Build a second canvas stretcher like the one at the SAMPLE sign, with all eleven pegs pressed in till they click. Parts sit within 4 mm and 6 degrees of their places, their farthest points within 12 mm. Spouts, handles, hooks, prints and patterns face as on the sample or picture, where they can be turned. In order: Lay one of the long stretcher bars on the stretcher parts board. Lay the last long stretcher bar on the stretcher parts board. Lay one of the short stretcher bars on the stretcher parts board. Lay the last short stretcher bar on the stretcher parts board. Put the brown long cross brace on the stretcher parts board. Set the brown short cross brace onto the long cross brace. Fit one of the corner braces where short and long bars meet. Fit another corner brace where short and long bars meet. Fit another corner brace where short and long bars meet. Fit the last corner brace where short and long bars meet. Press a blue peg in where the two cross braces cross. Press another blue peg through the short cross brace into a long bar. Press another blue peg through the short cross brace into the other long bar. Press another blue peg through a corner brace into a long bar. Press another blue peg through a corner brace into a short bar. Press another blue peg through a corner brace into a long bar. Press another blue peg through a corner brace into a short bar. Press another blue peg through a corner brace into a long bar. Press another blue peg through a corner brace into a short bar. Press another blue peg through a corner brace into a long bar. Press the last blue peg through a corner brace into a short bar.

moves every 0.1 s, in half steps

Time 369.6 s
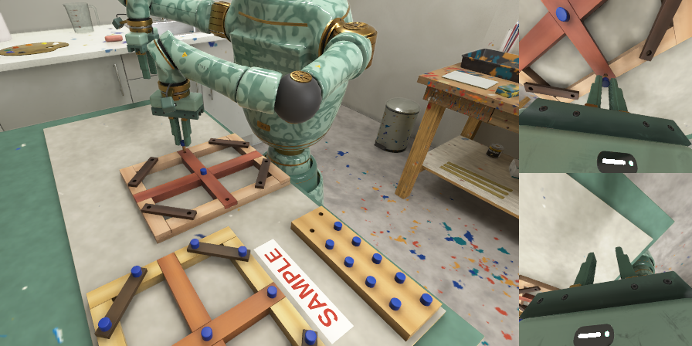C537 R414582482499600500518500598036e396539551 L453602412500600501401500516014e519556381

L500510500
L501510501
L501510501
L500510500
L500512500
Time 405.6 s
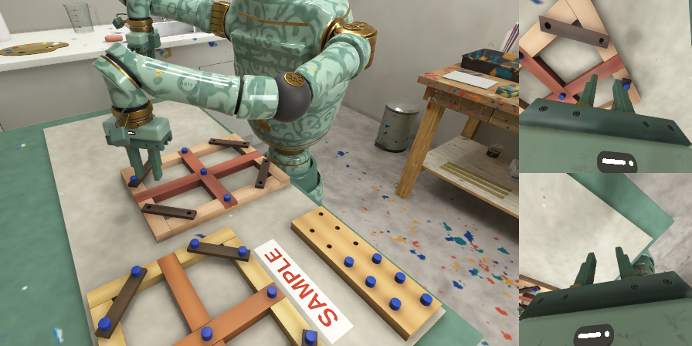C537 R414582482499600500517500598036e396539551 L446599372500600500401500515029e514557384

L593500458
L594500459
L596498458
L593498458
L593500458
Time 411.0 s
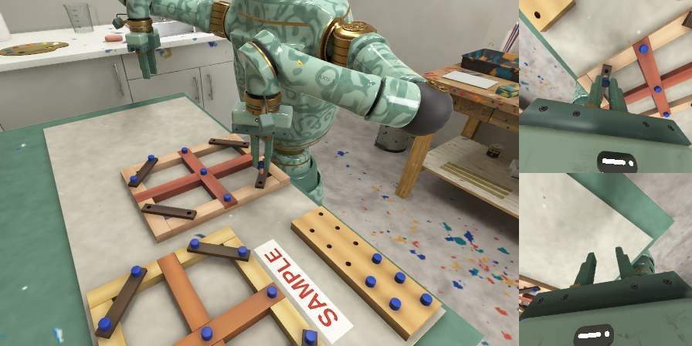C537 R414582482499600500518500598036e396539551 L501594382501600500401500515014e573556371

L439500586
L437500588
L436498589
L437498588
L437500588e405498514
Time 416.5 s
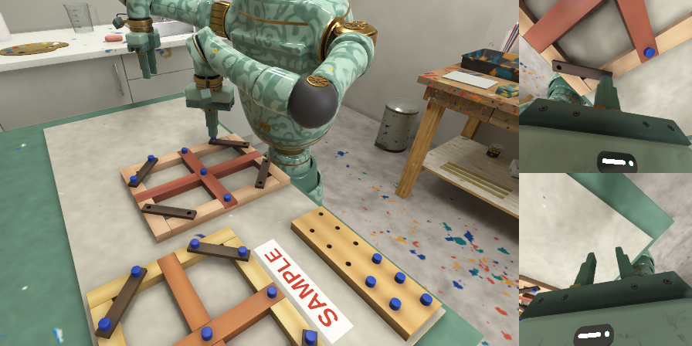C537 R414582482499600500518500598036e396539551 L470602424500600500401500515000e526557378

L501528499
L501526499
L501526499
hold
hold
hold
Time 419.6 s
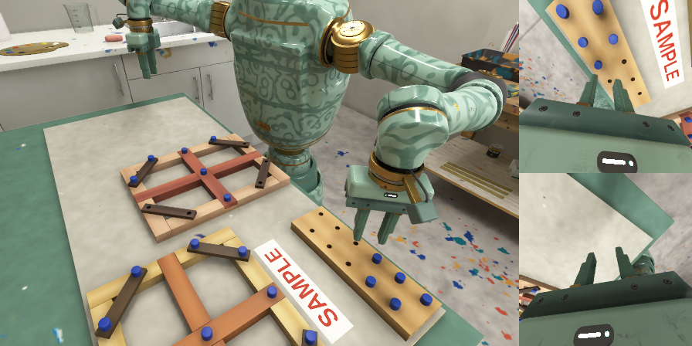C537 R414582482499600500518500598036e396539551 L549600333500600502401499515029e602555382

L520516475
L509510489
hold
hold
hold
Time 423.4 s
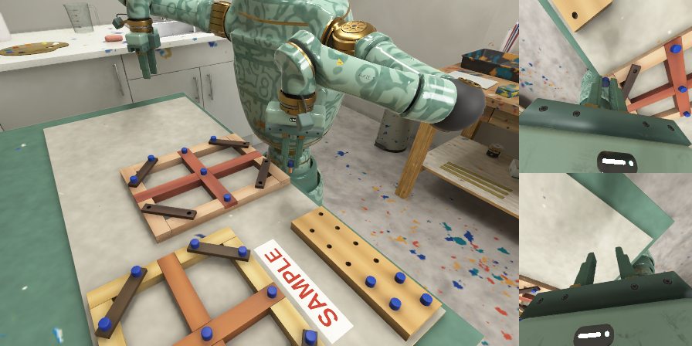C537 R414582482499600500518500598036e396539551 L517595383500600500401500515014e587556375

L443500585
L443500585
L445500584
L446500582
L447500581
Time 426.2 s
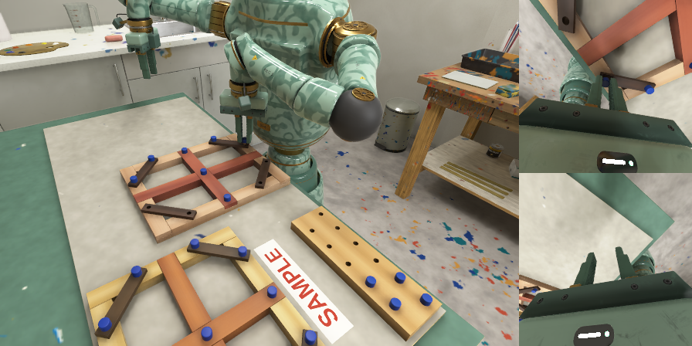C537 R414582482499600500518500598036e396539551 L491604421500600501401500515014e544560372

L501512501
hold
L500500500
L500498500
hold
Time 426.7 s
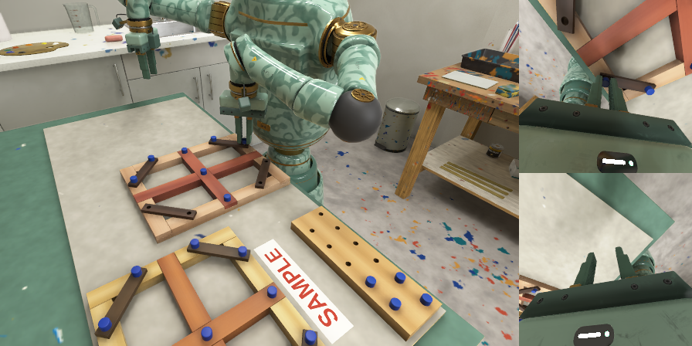C537 R414582482499600500518500598036e396539551 L491604421500600501401500515014e544560372

hold
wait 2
L501498501500500500510
L501498501500500500508
hold
L500492500
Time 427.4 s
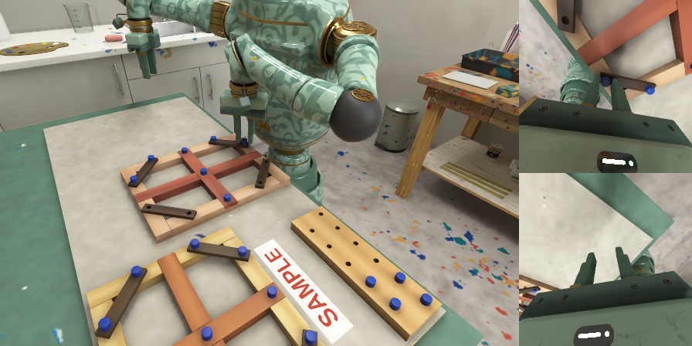C537 R414582482499600500518500598036e396539551 L491604421500600501401500515022e544560372

L501484501
L501482501
L501484501
hold
hold
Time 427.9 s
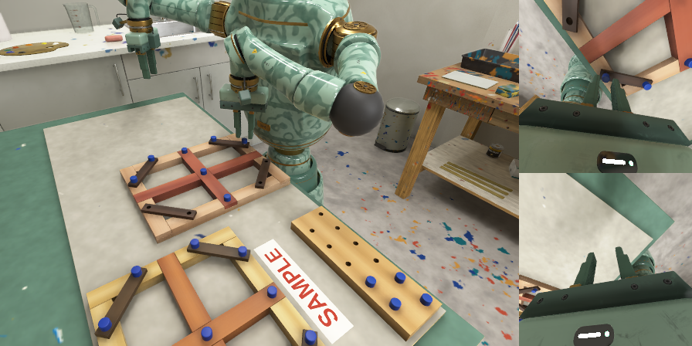C537 R414582482499600500518500598036e396539551 L491601421500600501401500515022e544557371

L500498500500500500479
hold
hold
hold
hold
L501508501
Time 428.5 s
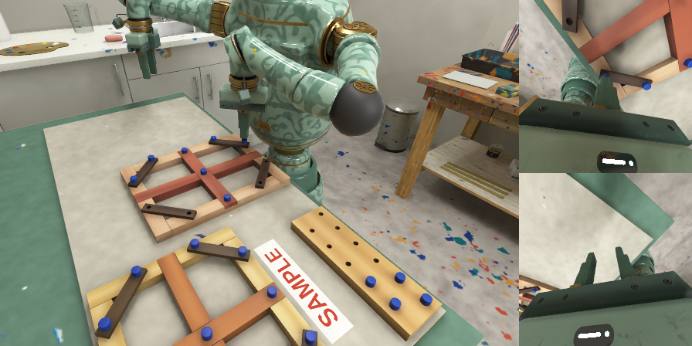C537 R414582482499600500518500598036e396539551 L491600421500600501401500515000e544557371

L501514501
L501516499
L501518499
L501526499
L501526499
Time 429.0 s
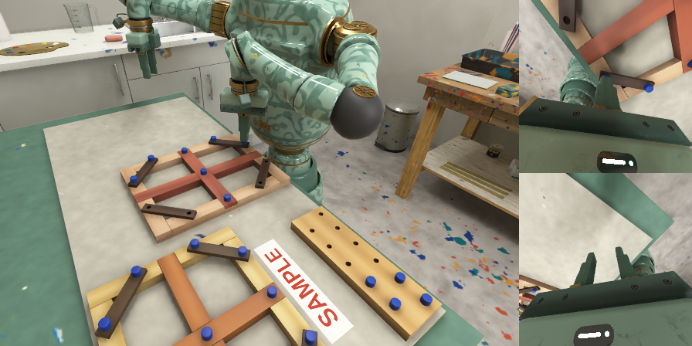C537 R414582483499600500518500598036e396539551 L491603421499600501401499515000e545559372

L501528499
hold
hold
L501506499
L506486492501500499529
L522474462
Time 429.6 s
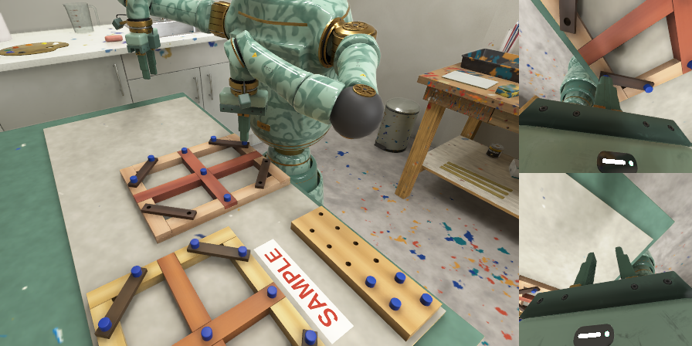C537 R414582482499600500518500598036e396539551 L491602420500600501401500515009e545558371

L540472434
L548484418e596502496
L550494408e600510503
L551500406499500499500e596508508
L553500408e587504513
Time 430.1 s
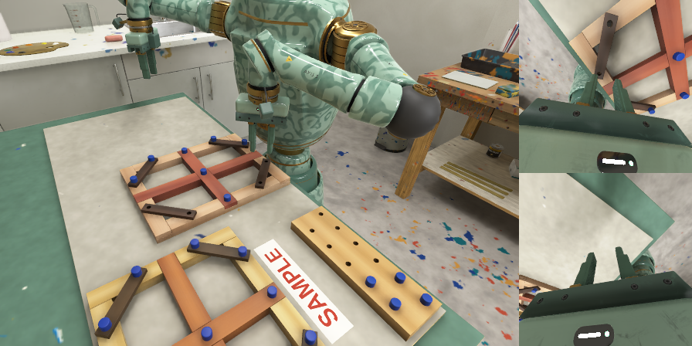C537 R414582482499600500518500598036e396539551 L504598398500600501401499515029e570557371

L551498406
L550498408
L550500408
L551500406
L551498406
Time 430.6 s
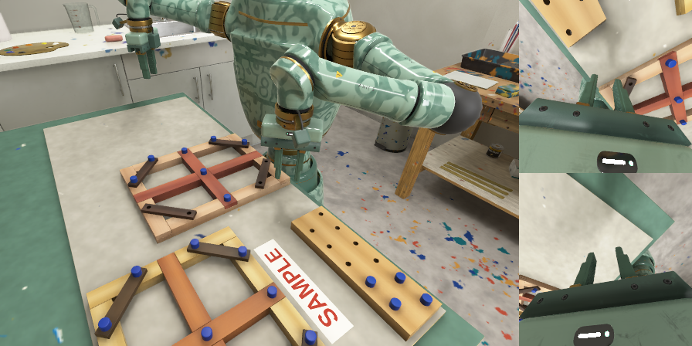C537 R414582482499600500518500598036e396539551 L518598372500600502401499515029e589557376

L550498408
L550500408
L551500406
L550498408
L550498408
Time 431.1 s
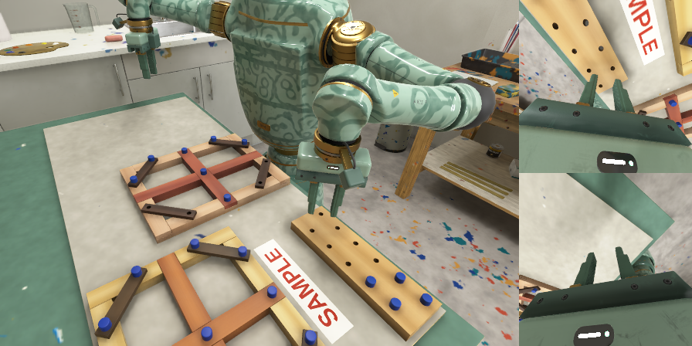C537 R414582482499600500518500598036e396539551 L532598346499600502401499515029e595557379

L549500406
L547502408
L541510419
L534518431
L525520451
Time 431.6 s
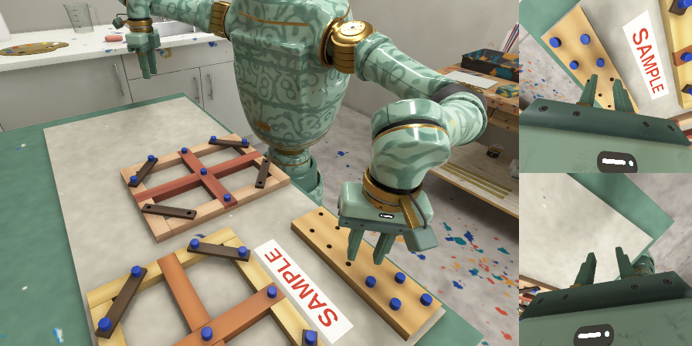C537 R414582482499600500518500598036e396539551 L544601323499600502401499515029e591559377

L513516471
L506508486
L500502494
hold
hold
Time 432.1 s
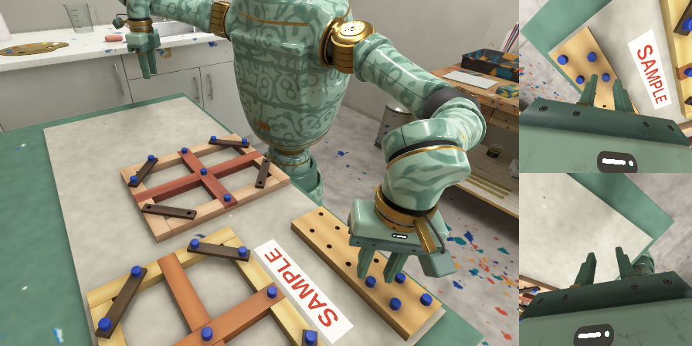C537 R414582482499600500518500598036e396539551 L546603318500600501401499515029e589560376

hold
hold
L500510503
L500520503499500499500
L500522500
L500518500
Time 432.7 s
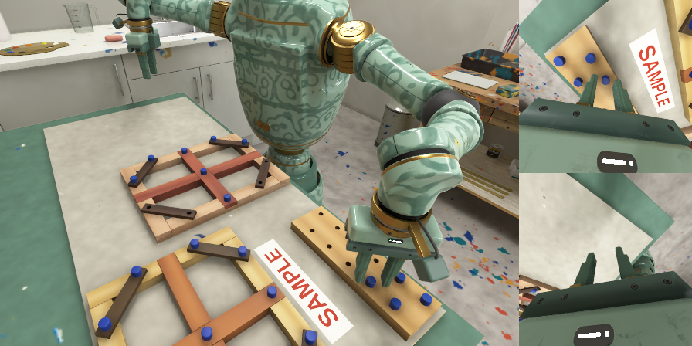C537 R414582482499600500518500598036e396539551 L546606318500600500401500515029e589561376

L499510501
hold
hold
L500498500500498500471
hold
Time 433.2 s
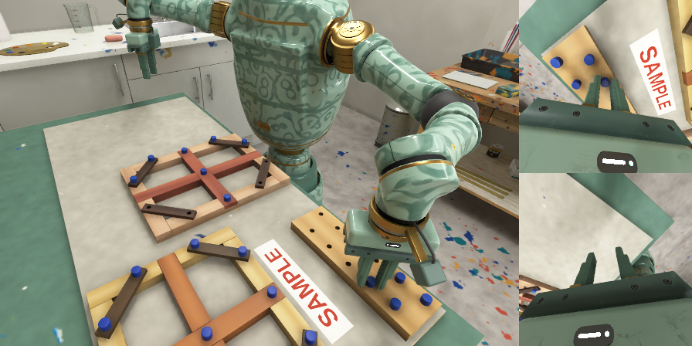C537 R414582482499600500518500598036e396539551 L546608318500600501401500515014e589562376

L501500501
hold
hold
hold
L500482500
L500464500
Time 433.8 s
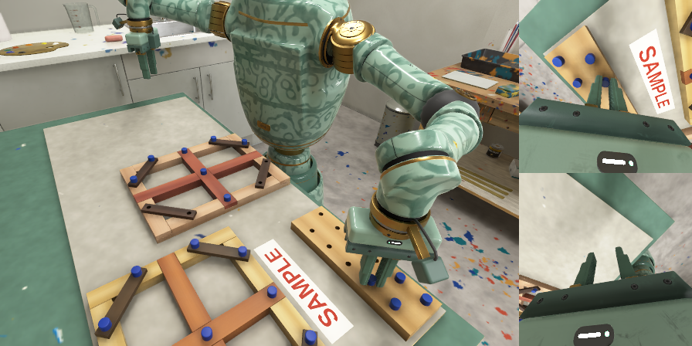C537 R414582482499600500518500598036e396539551 L546605318500600500401500515014e589561376

L499448501
L491442505
L464458518
L434478533
L416492539
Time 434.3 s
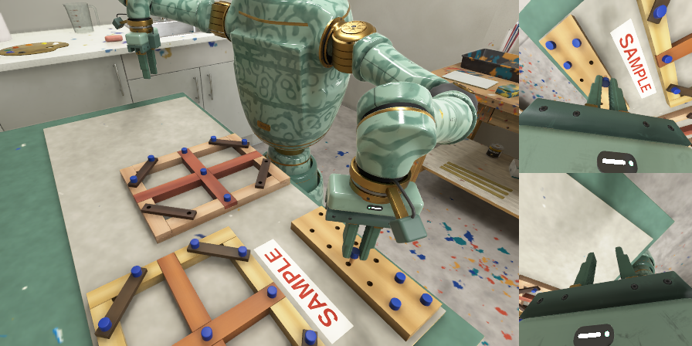C537 R414582482499600500518500598036e396539551 L536595323501600500401501515014e585557374

L413498539
L410498542
L410500542
L410500542
L410500542501500501500
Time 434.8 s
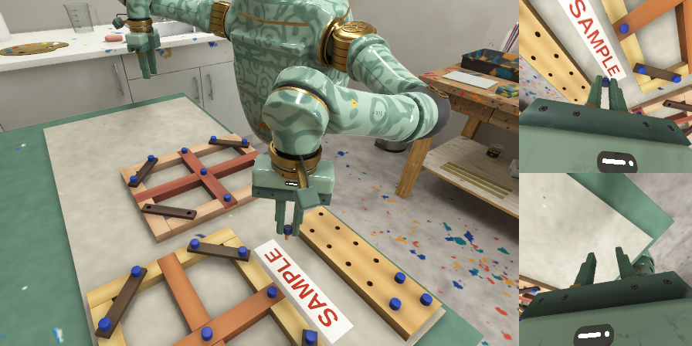C537 R414582482499600500518500598036e396539551 L511595335501600500401501515014e573558371

L410498542
L410498542
L407498542
L409500541
L410498542500500503500
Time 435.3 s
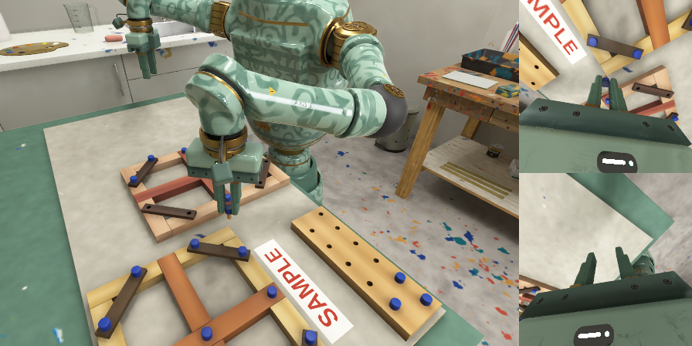C537 R414582482499600500518500598036e396539551 L486595346501600501401500515014e554557370

L414500541
L424506534
L436514528
L456516520
L474514514
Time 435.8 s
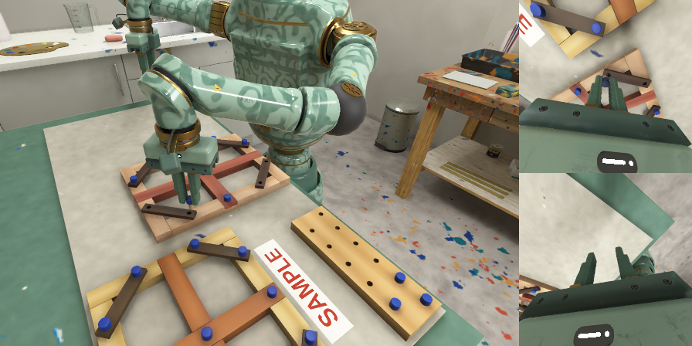C537 R414582482499600500517500598036e396539551 L468598354500600501401500514014e538558373

L490508507
L497502503
hold
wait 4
L500502500
L500506500
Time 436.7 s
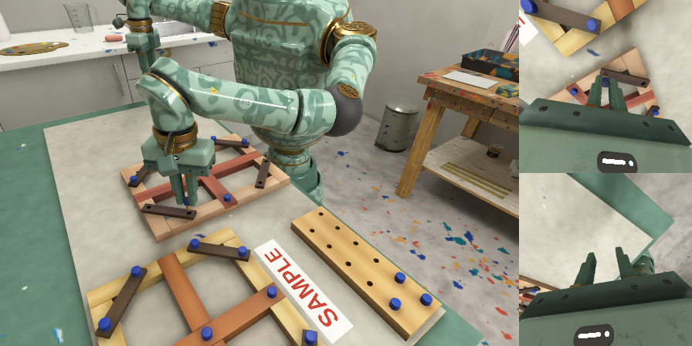C537 R414582482499600500518500598036e396539551 L467599355500600501401500514014e536559374

L501508501
L501510501
L500510500
L500508500
L501508501
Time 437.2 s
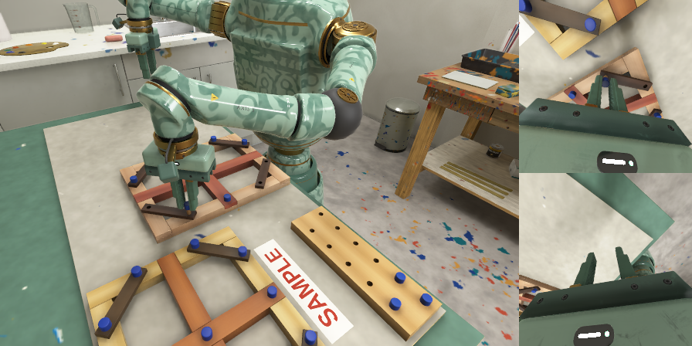C537 R414582482499600500518500598036e396539551 L467602355500600501401500514014e536560374

L501508501
L501510501
L501512501
L503514500
L501514499
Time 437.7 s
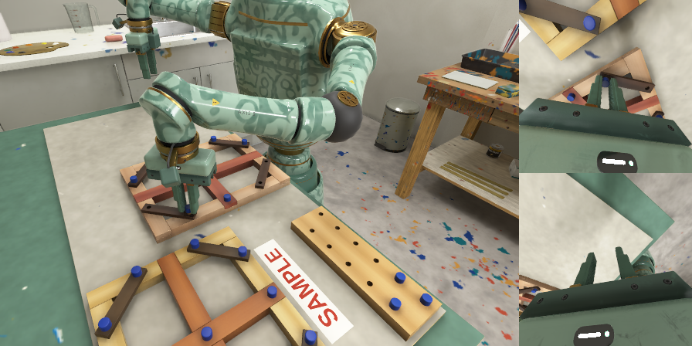C537 R414582482499600500518500598036e396539551 L467604355499600501401499515014e537562374

L501512499
hold
hold
L499500499500500500500
hold
hold
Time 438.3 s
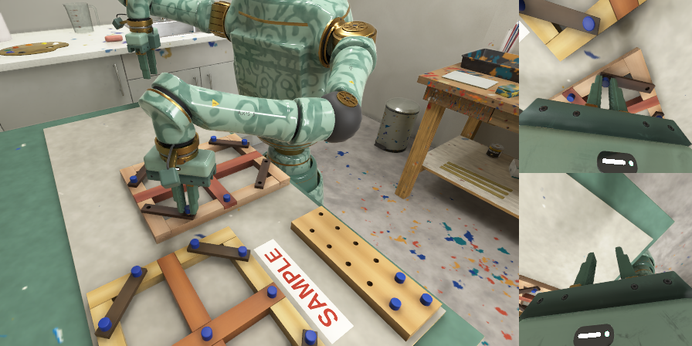C537 R414582482499600500518500598036e396539551 L467604355499600501401499515014e536562374

hold
L503500500500500500510
L503500500500500500508
hold
hold
hold
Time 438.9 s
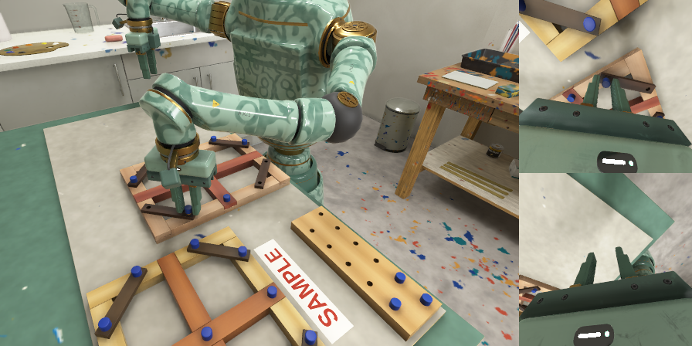C537 R414582482499600500518500598036e396539551 L467605355499600501401499515022e537562374

L500494503
L500486503
L501480501500500497500
L501480501
L501488501
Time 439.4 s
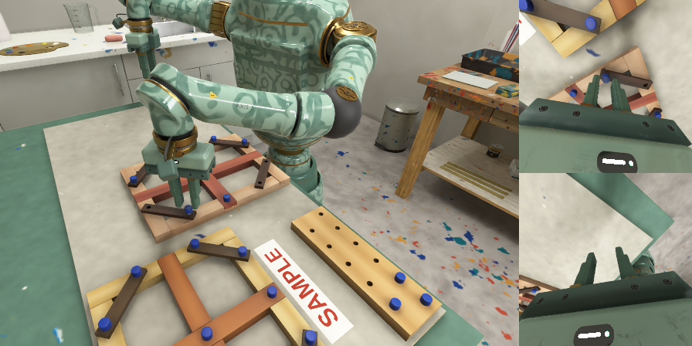C537 R414582482499600500518500598036e396539551 L467601355501600501401500515022e536560374

hold
hold
L500498500500500500478
hold
hold
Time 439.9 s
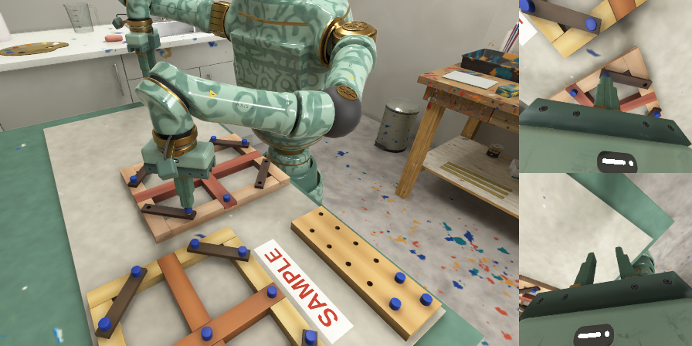C537 R414582482499600500518500598036e396539551 L467600355501600501401501515000e536559374

L501500501
L501502501
L501508501
L501514501
L500514500
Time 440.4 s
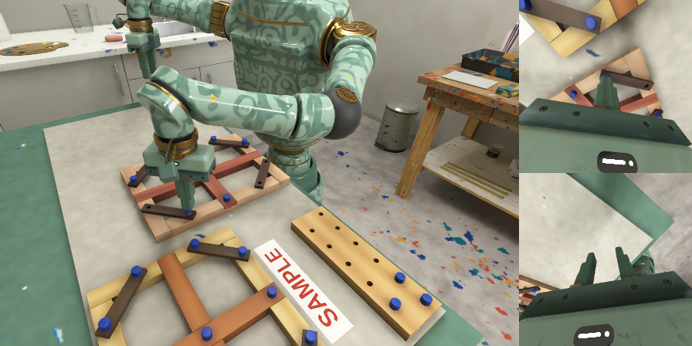C537 R414582482499600500518500598036e396539551 L467602355500600501401500515000e536560374

L500516500
L500524500
L501528499
L501528499
L501530499
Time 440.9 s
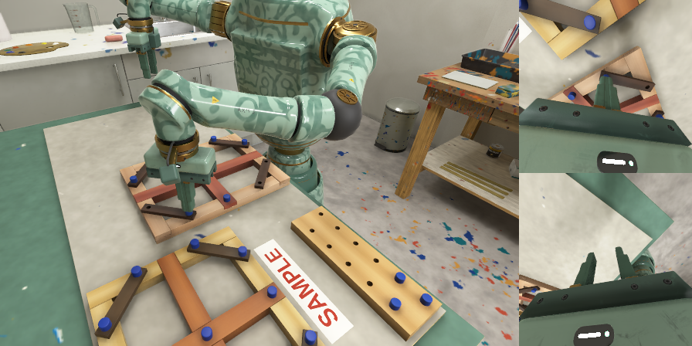C537 R414582483499600500518500598036e396539551 L467603355500600500401500515000e536562374

hold
hold
L501510499
L506490497501500499529
L533476488
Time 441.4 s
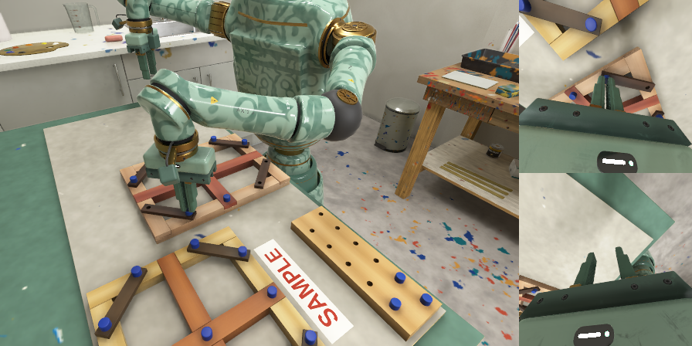C537 R414582482499600500518500598036e396539551 L468602354501600501401501515021e536561374

L565468479
L585478471
L593492467
L594500465
L595498467
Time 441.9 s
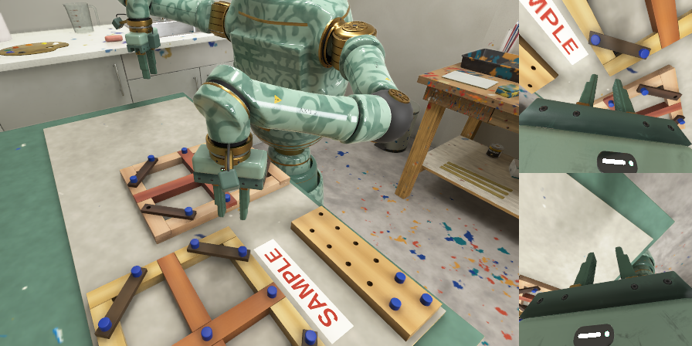C537 R414582482499600500518500598036e396539551 L492599345500600501401500515029e557559370

L595498467
L595500467
L594502468
L594498465
L597498465
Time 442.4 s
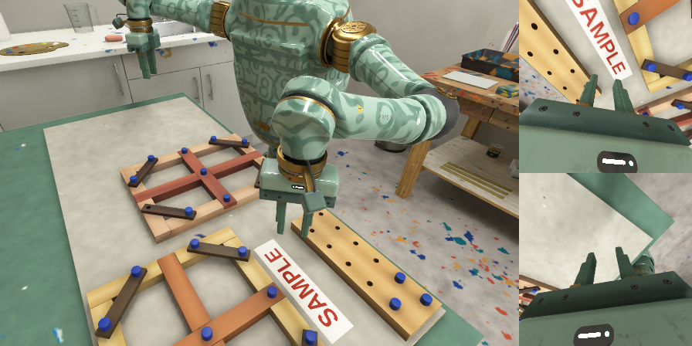C537 R414582482499600500518500598036e396539551 L518598335500600501401500515029e577559372

L595500467
L594500465
L594498465
L595500467499500499500
L591504468
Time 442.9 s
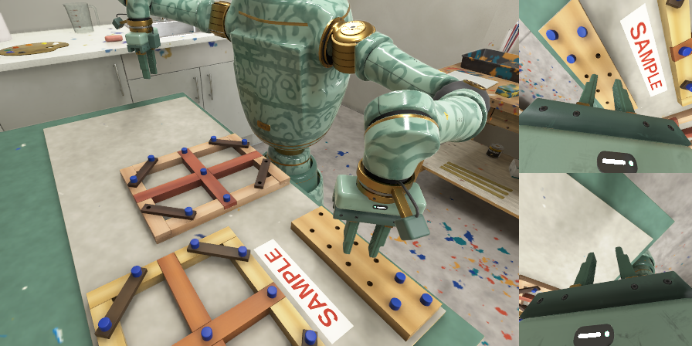C537 R414582482499600500518500598036e396539551 L544599326500600501401500515029e592557377

L581510469
L566516476
L547516483
L531514489
L514508495
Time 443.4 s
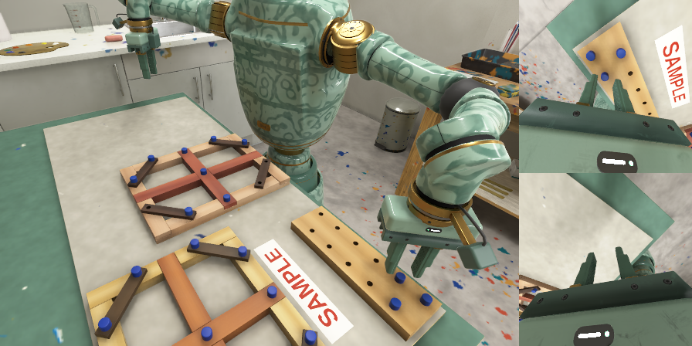C537 R414582482499600500518500598036e396539551 L558603320500600501401500515029e598557380

L504502499
hold
hold
hold
L500510500
L500518500
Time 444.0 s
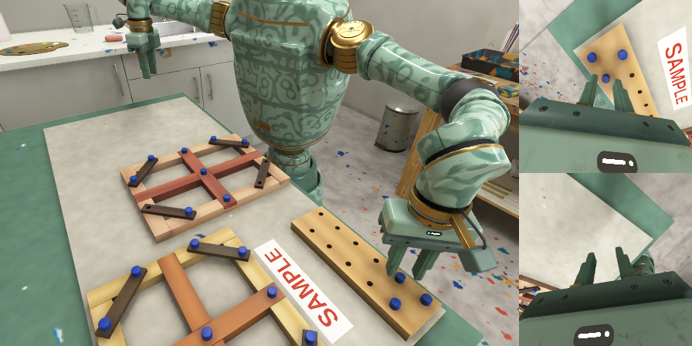C537 R414582482499600500518500598036e396539551 L559605320500600501401500515029e598557380

L499520501
L499518501500498500500
hold
L501502501
hold
L500500500500500500471
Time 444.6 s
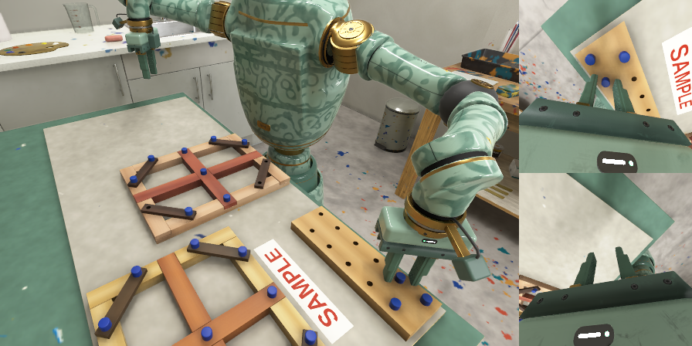C537 R414582482499600500518500598036e396539551 L559608320500600501401500514029e599558381

hold
hold
hold
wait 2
L501480501
L500460503
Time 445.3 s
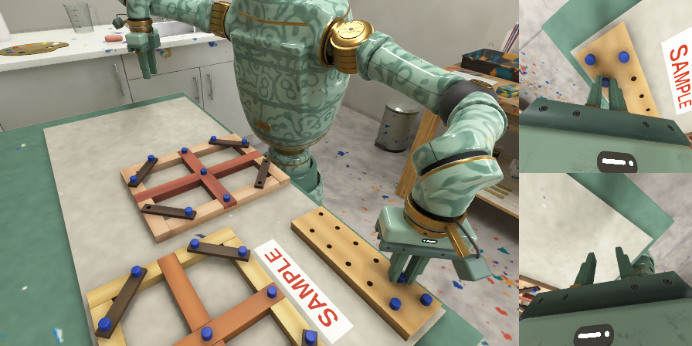C537 R414582482499600500518500598036e396539551 L558606320500600501401500514014e598558380

L496444504
L484440507
L453458517
L420484527
L403496532
